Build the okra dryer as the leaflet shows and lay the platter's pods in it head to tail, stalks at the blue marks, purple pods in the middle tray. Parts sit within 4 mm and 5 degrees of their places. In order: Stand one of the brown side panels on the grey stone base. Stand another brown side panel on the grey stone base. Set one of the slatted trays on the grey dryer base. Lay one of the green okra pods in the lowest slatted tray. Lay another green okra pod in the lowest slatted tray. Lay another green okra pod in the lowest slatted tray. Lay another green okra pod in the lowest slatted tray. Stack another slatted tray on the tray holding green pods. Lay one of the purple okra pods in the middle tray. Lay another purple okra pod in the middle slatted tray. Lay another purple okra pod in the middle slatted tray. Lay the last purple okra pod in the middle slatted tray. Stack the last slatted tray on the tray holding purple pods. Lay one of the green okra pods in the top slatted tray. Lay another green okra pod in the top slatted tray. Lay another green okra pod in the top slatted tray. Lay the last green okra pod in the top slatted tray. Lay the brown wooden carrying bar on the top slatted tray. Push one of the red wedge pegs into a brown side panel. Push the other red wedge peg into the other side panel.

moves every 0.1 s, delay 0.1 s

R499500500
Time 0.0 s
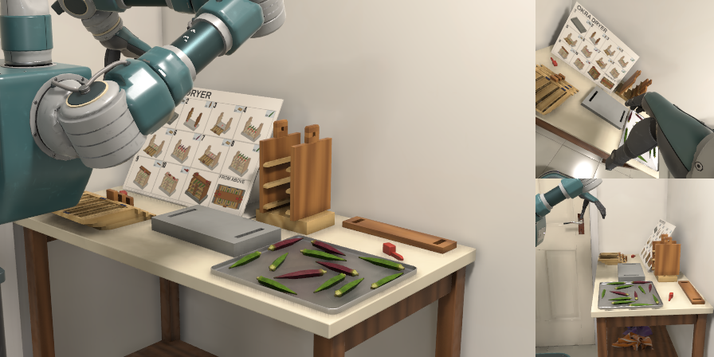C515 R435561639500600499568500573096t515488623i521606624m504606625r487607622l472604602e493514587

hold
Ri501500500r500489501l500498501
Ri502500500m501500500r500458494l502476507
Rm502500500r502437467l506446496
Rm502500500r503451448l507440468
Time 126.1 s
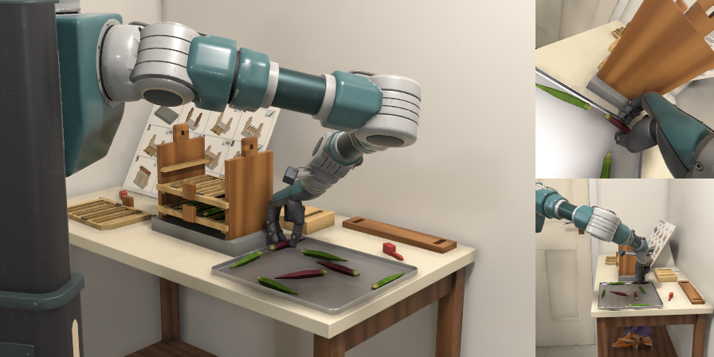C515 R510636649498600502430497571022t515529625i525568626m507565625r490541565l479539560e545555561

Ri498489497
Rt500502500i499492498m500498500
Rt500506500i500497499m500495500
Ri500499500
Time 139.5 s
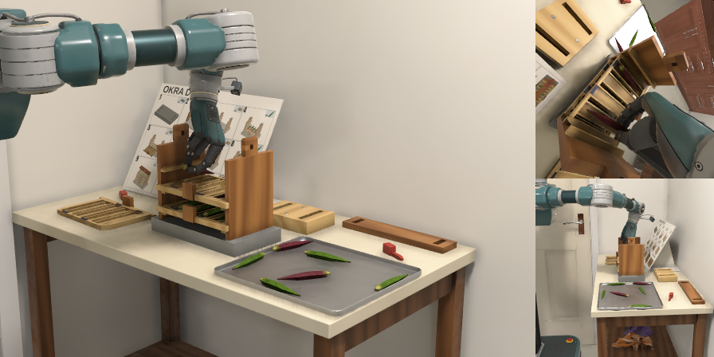C515 R460607678449586506557539428009t515532625i524557626m507557625r490542557l478541552e481533615

hold
hold
hold
R499503500500501499500
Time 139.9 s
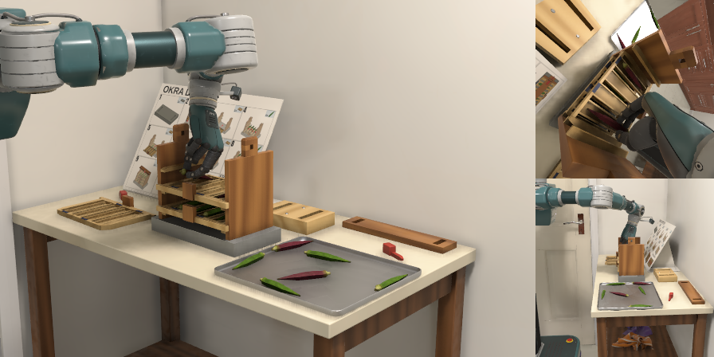C515 R459607678449585507556540427009t515532625i524557626m506557625r490542558l478541552e481534615

R498507499
R498507499
R498504499
hold
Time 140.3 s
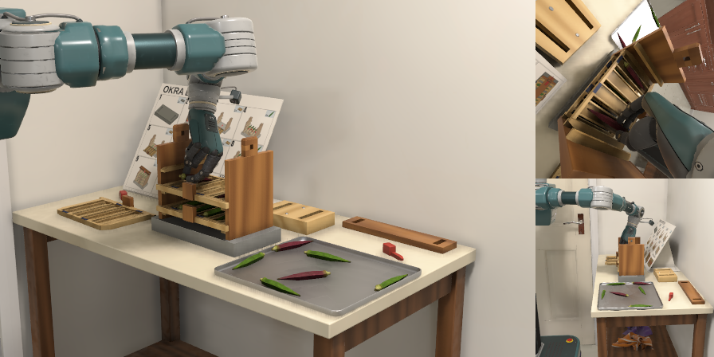C515 R459610678449586507556539427009t515532625i524557626m506557625r490542558l478541552e481535615

hold
hold
Rt501505499i500497499m500498499
R499498500t500499500i500499500m500499500
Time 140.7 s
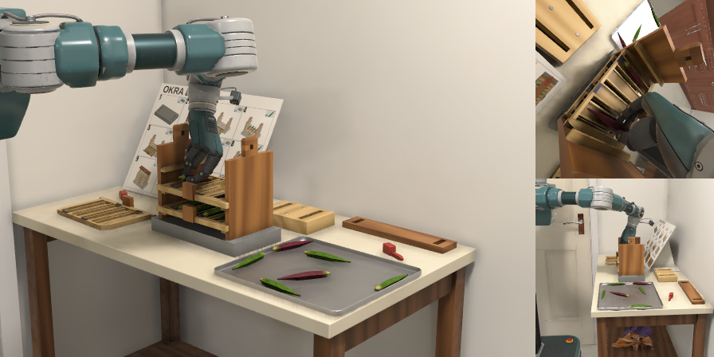C515 R459610678449586507556539427010t515532625i524557626m506557625r490542558l478541552e481535615

Ri500501500m500501500
Rt500499500i499502500m500502500
Rt500499500i500503500m500503500
Rt500498500i500503500m500503500
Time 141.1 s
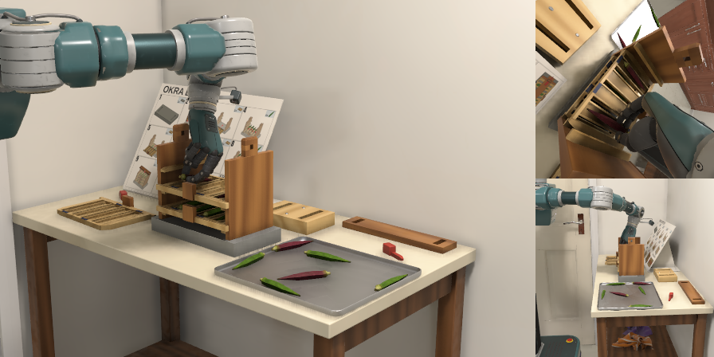C515 R459610678449586507556539427014t514530625i523559626m506559625r490542558l478541552e481535615

Rt500496500i500507500m500505500r500499502l500499502
Rt501499500r500498504
Ri500503499m500503500r500497504l501497503
R499497499r500499505l501498503
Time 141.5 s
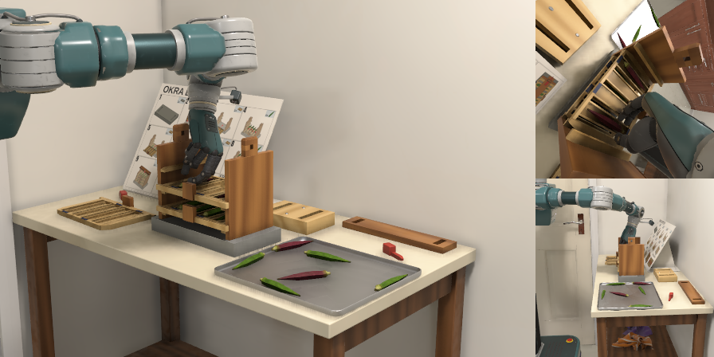C515 R459610678449586507556539427021t515528625i523565626m506564625r490540561l478540554e481535615

R501483497500499499500r500500504l501499503
R505467493500495499500r500501503
R513454485500485497500l500500502
R520449477500474495500r500500501e506466481
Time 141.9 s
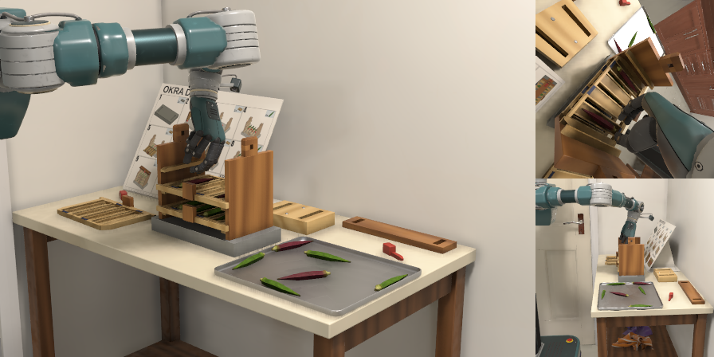C515 R462598674450587503563538433021t515529625i524565625m506565625r490540565l479538558e483529611

R524450473500467493500r500500501e505456473
R526455470501463492500l500501501e504458468
R527463468502462492500e507470458
R527470467503462492500e509483451
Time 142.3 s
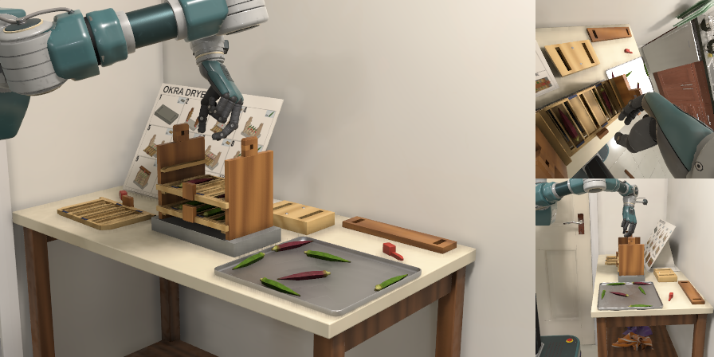C515 R474580661464591482591531474021t515529625i524565625m506565625r490540566l478539559e485513597

R528479467505462492500e509493444
R529487466506462493500e508502436
R529499466506462494500e507517431
R530509467507462495500
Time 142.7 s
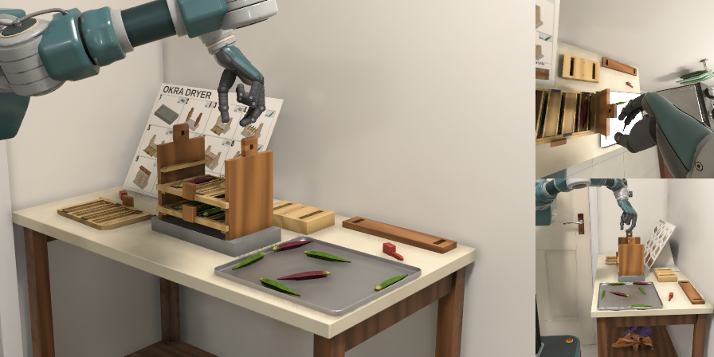C515 R486574649482595476595523522021t515529625i524565625m506565625r490540566l478539559e488511578

R531520468507462496500
R531528468507462497500
R530536468507462499500
R530539467507463500500
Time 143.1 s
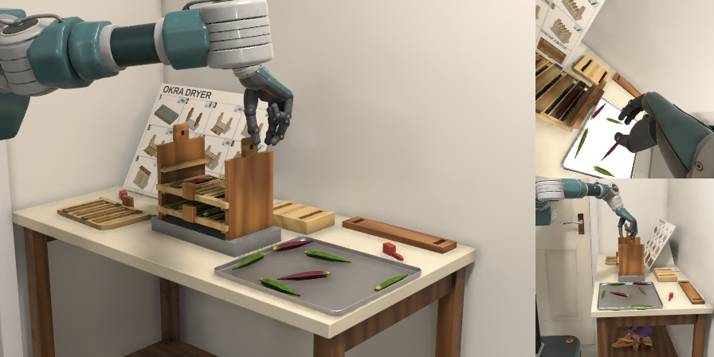C515 R501585634500598482564514575021t515529625i524565625m506565625r490540566l478539559e485527541

R527538469507466501500
R523535472506469502500
R521534474505471502500
R520534474504473502500
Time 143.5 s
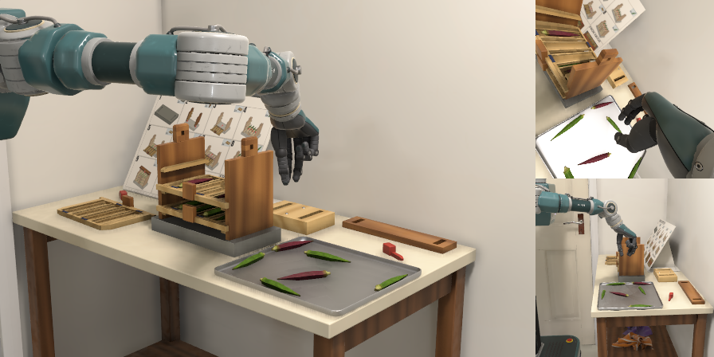C515 R510599623503600491528508596021t515529625i524565625m506565625r490540566l478539559e479534529

R519534474504474502500
R519536475504474503500
R518543475504473503500
R515545480503477502500
